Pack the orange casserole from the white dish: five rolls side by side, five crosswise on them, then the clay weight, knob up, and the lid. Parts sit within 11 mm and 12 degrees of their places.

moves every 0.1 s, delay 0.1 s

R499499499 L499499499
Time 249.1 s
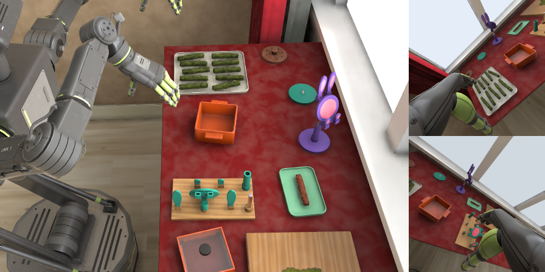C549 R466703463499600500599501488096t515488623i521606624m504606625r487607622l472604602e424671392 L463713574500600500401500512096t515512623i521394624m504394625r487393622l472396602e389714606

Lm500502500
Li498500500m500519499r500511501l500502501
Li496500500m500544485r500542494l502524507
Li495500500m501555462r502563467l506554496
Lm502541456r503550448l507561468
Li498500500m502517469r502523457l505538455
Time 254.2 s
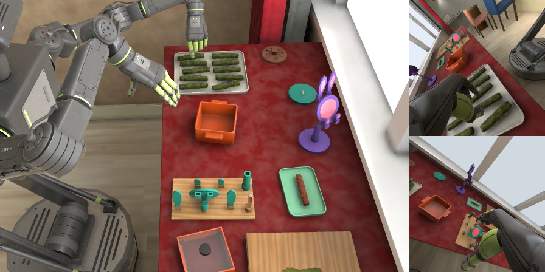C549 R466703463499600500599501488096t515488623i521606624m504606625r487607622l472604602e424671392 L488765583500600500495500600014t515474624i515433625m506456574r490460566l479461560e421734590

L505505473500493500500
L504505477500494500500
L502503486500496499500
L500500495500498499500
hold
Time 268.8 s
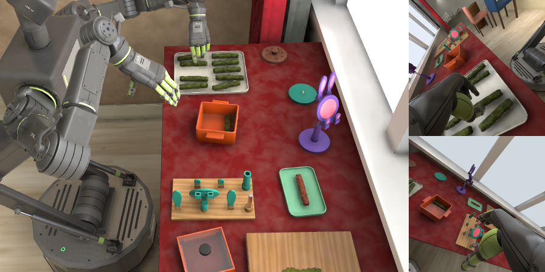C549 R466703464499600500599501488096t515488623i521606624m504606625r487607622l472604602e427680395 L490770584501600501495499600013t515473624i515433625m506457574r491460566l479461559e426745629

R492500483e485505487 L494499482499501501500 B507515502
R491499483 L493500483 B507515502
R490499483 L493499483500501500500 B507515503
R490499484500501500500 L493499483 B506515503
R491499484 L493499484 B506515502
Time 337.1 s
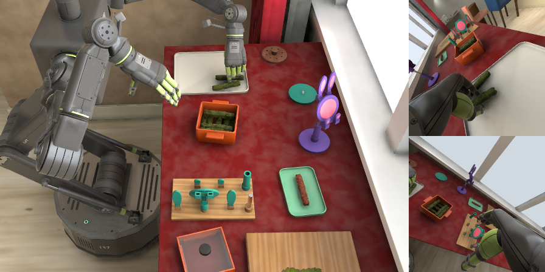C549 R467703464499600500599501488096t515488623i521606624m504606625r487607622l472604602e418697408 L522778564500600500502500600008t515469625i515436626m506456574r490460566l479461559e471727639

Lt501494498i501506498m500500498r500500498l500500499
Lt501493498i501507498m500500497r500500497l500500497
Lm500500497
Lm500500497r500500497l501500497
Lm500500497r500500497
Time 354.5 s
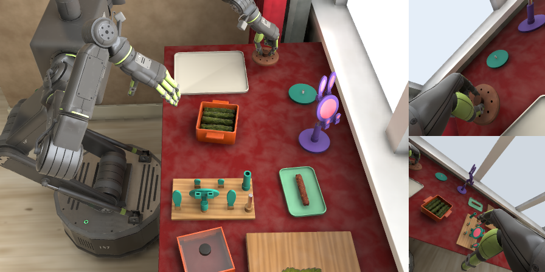C549 R467703464499600500599501488096t515488623i521606624m504606625r487607622l472604602e418697408 L551762573501600500402500521008t515470624i515438624m507456563r490458557l478459551e475709635

L465487443500506501500e510492481
L465489443500506500500e512492476
L465491443500506500500e512492473
L464493443500506500500e512493470
L464495443500506500500e512495465
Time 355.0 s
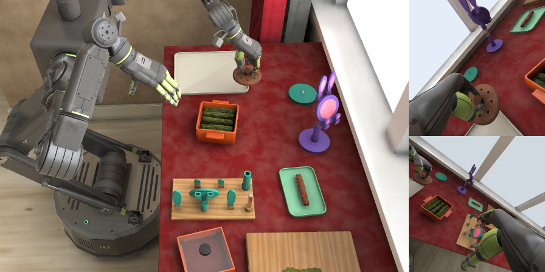C549 R467703464499600500599501488096t515488623i521606624m504606625r487607622l472604602e418697408 L532757541500600501405500532008t515470624i515438625m506455562r490458556l478459551e481705622

L465495443499506501500e511495462
L465498443499506501500e510497457
L465499443500506500500e508499453
L468500450500505500500e505501456
L475500462499504500500e502500466
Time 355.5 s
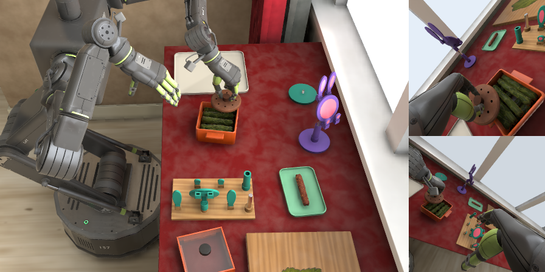C549 R467703464499600500599501488096t515488623i521606624m504606625r487607622l472604602e418697408 L513757510500600501409500542008t515470624i515438625m506455562r490458556l478459551e486704598

L484500477499503500500
L493499491
L498499499
hold
hold
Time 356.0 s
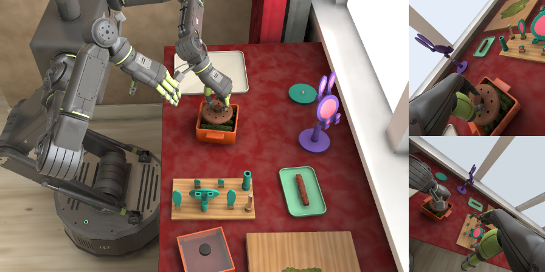C549 R467703464499600500599501488096t515488623i521606624m504606625r487607622l472604602e418697409 L509757504500600500410500544008t515470624i515438625m506455562r490458556l478459551e486704593

L499498501
hold
L500503501
L502511501
L502516501
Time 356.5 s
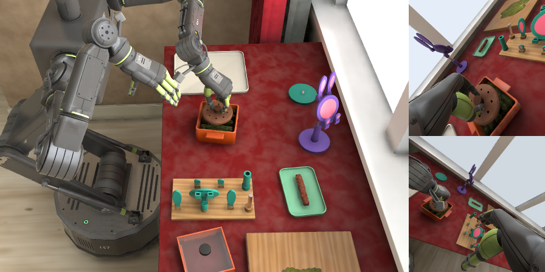C549 R467703464499600500599501488096t515488623i521606624m504606625r487607622l472604602e418697408 L509760504500600500410500544008t515470624i515438625m506455562r490458556l478459551e486705593

L501516500
L499511500t501489497i501510497
L499504501t500501500i500501500
Lt500502500i500498500
Lt500504500i500496500
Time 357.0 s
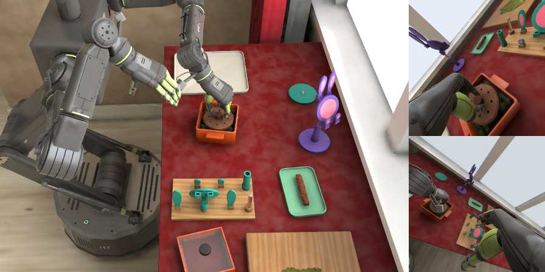C549 R467703464499600500599501488096t515488623i521606624m504606625r487607622l472604602e418697408 L510765503500600500410500544011t515472624i515436625m506455562r490458556l478459551e486709592

Lt500504500i500496500
hold
Li500497500
hold
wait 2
R505509486500506500500t500505501i500495501m500494500r500494500l500496502 L498486503
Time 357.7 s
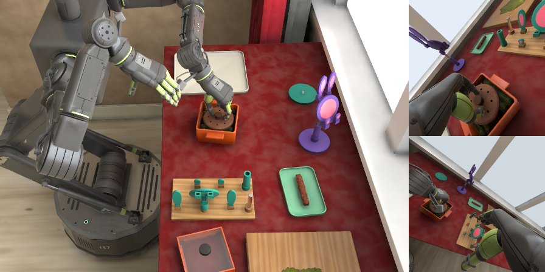C549 R467703464499600500599501488096t515488623i521606624m504606625r487607622l472604602e418697408 L510765504500600500410500544017t515476624i515431625m506455562r490458556l478459551e486709592

R512520469500513500500t500512501i500488501m500488500r500488500l500491505 L497474508t500507500i500492500m500501503r500501502l500501502
R515525457500518500500t500513501i500486501m500488500r500488500 L495477527t500519501i500481501m500501506r500503503l500501504e498485526
R517526451500522499500t500513500i500489500m500488500r500488500l501494503 L491487548t500530501i500471501r500501506l500501503e495487546
R519524449500524499500t500512500i500489500m500488500r500488500l501491503 L490493559t500529499i500475500m500500506r500501504l501501505
R519522447499525499500t500512500i500489500m500488500r500488500l501490502 L489496560i500483497m500500506r500500503
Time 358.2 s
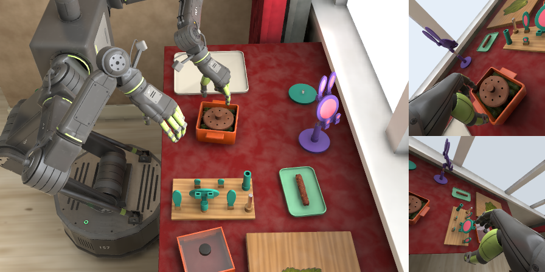C549 R476716440499600501589502455067t515506624i521588626m504589625r488589622l473593608e407708406 L507757521500600500410500544060t515504625i515402626m506456569r490460562l478460555e484703611

R519520444499527499500t500511500i500489500m500488500r500489500l500489501 L490496558t500508498r500500502l501501504
R519519443500529500500t500510500i500497500m500498500r500495500 L490496556m500500503r500500502l500500502e478498553
R520522445500530500500t500502500i500497500m500496500r500496500l500496500 L490496555r500500502e474499550
R521527448499531499500t500504499i500496499l500497500 L490497553r500500502l500500501e470501549
R521533453499532499500t501515497i500488498m500493499 L492498543r500500502
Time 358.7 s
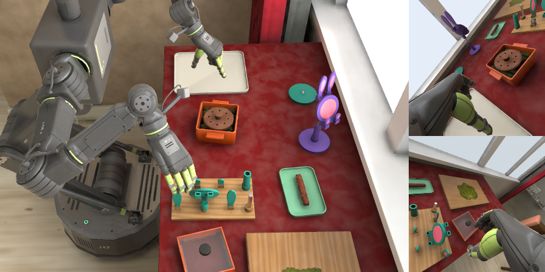C549 R487729410499600501553502415046t515517624i521577625m504578625r488578622l473581609e407710405 L502755552500600500410500544070t515512623i515398625m506456574r490460565l479461559e471703640

R521539459499532500500t500504500i500497500m500499500 L494498530
R522545464499531500500t500495501i500503501 L497497516
R522548470499530500500e530499506 L499499506
R519545477499527499500
R515537484498522499500
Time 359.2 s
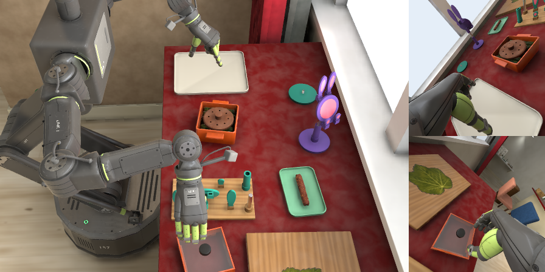C549 R498754391500600501500501400044t515517624i521576626m504577625r488577622l473580609e421710407 L501754560500600500410500544070t515512623i515398625m506456574r490460566l479461560e465704648

R508522493499513500500
R503505499
hold
R499498501
hold
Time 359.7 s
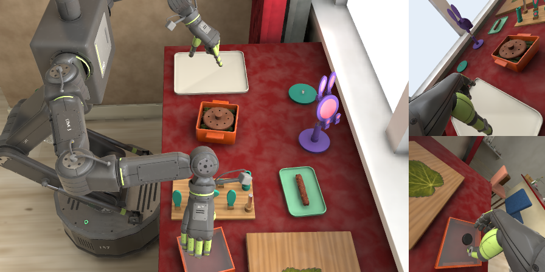C549 R500760389499600500488500401045t515517624i521576626m504577625r488577622l473580609e425711409 L500754560500600500410500544070t515512623i515398625m506456574r490460566l479461560e465704648

L500499501
hold
hold
R499497502
R498497502
hold
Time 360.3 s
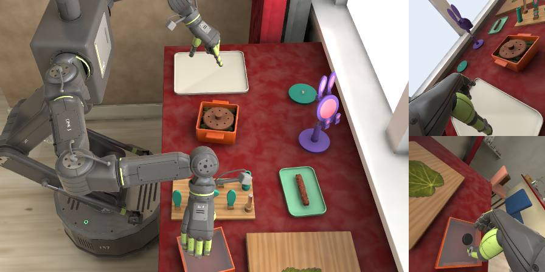C549 R500760389499600500488500401045t515517624i521576626m504577625r488577622l473580609e425711409 L501754560500600500410500544070t515512623i515398625m506456574r490460566l479461560e465704648

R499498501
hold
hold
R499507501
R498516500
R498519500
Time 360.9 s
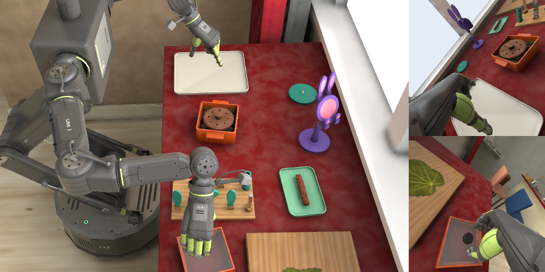C549 R500764389499600500488500401045t515517624i521576626m504577625r488577622l473580609e425712409 L501754560500600500410500544070t515512623i515398625m506456574r490460566l479461560e465704648

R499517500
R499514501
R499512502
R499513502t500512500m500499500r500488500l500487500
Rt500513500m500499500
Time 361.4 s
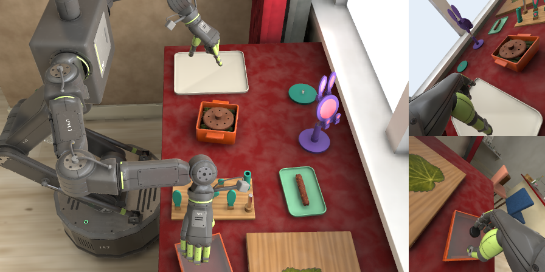C549 R499768388501600498488498401045t515519625i521578625m504580625r488575622l472577609e425713409 L500754561500600500410500544070t515512623i515398625m506456574r490460566l479461560e465704647

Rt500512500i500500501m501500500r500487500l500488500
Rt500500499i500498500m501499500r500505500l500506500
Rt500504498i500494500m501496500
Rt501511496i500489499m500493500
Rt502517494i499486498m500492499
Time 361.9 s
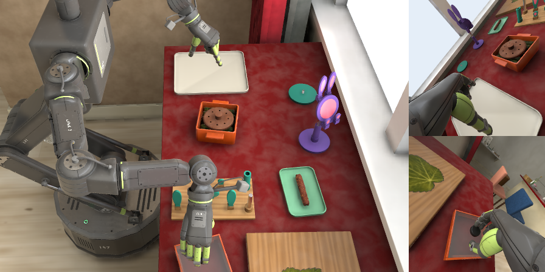C549 R499768388501600497488497401033t516532623i521579625m504581625r487573622l472575609e425714409 L500754560500600500410500544070t515512623i515398625m506456574r490460566l479461560e465704647

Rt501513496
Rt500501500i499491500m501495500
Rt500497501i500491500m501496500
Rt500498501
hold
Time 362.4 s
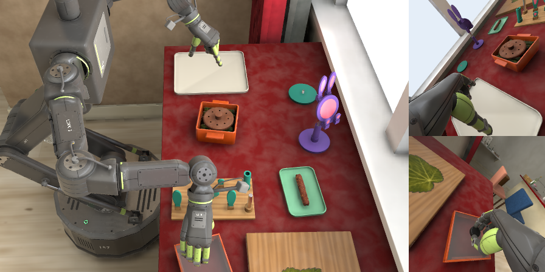C549 R499768387501600497488497401022t517541620i521577625m504579625r487573622l472575609e425714409 L500754560500600500410500544070t515512623i515398625m506456574r490460566l479461560e465704647

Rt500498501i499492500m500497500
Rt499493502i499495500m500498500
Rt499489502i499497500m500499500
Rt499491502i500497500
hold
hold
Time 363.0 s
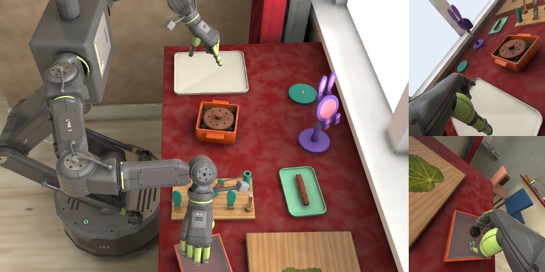C549 R499768388501600497488497401034t515530623i521579624m503580624r487573622l472575609e425714409 L500754560500600500410500544070t515512623i515398625m506456574r490460566l479461560e465704648

hold
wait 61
R500501504
R500492502t500497501i500496501r500501500l500501500
R498487494504499500500t500491501i500497500r500503500l500503500
R496485488504499500500t500488501i500499500m500498500r500504500l500504500
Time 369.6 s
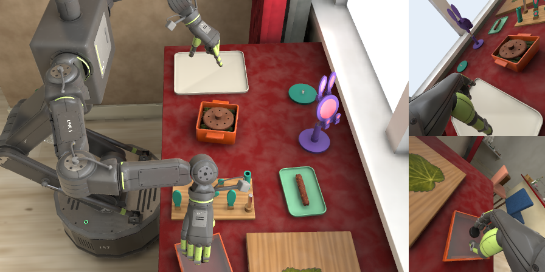C549 R500766387500600500489500401035t515527624i521575625m504578625r487574622l472576609e425713408 L501754560500600500410500544070t515512623i515398625m506456574r490460566l479461560e465704648

R496489491503500500500t500490501
R498495497i500501500
hold
Rt500499500
hold
hold
